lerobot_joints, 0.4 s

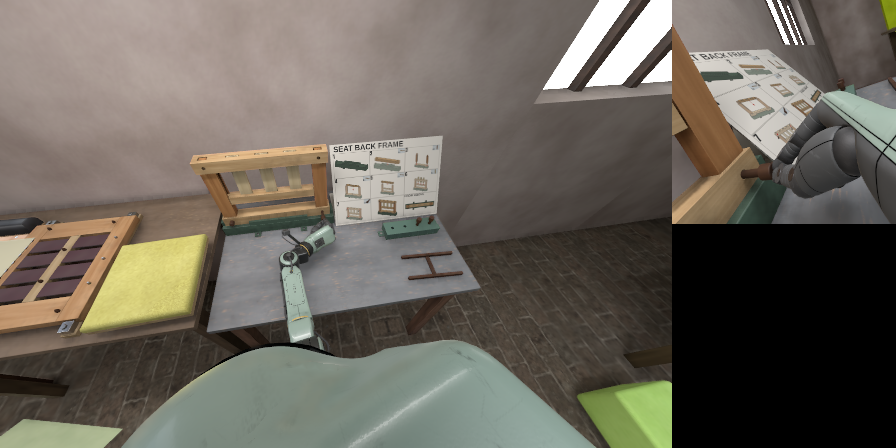R joints 23 15 70 -84 -53 154, 616 -424 79, 70 -61 -38, -55 -79 26, 0, tips 17 49 148, 23 60 150, 8 54 76, -13 52 68. Torso joints 668. Base. Head -40 50. Camera 86 -48 834, 49 -41 -76, -64 -77 0
{"j1.pos": 23.2, "j2.pos": 14.7, "j3.pos": 69.6, "j4.pos": -83.5, "j5.pos": -53.3, "j6.pos": 154.2, "grip.pos": 0, "thumb_x.pos": 17.1, "thumb_y.pos": 49.4, "thumb_z.pos": 148.1, "index_x.pos": 22.7, "index_y.pos": 60.3, "index_z.pos": 149.8, "middle_x.pos": 8.0, "middle_y.pos": 53.9, "middle_z.pos": 76.2, "ring_x.pos": -13.4, "ring_y.pos": 51.9, "ring_z.pos": 67.9, "t1.pos": 668.4, "forward.pos": 0.0, "left.pos": 0.0, "turn_left.pos": 0.0, "pan.pos": -40.0, "tilt.pos": 50.0}

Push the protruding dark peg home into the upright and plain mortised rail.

{"j1.pos": 23.5, "j2.pos": 17.7, "j3.pos": 65.3, "j4.pos": -84.6, "j5.pos": -52.5, "j6.pos": 155.8, "grip.pos": 0, "thumb_x.pos": 25.0, "thumb_y.pos": 88.9, "thumb_z.pos": 127.3, "index_x.pos": 31.8, "index_y.pos": 19.4, "index_z.pos": 124.9, "middle_x.pos": 8.0, "middle_y.pos": 53.9, "middle_z.pos": 76.1, "ring_x.pos": -13.3, "ring_y.pos": 52.0, "ring_z.pos": 67.8, "t1.pos": 668.4, "forward.pos": -0.1, "left.pos": 0.0, "turn_left.pos": 0.0, "pan.pos": -39.9, "tilt.pos": 50.0}
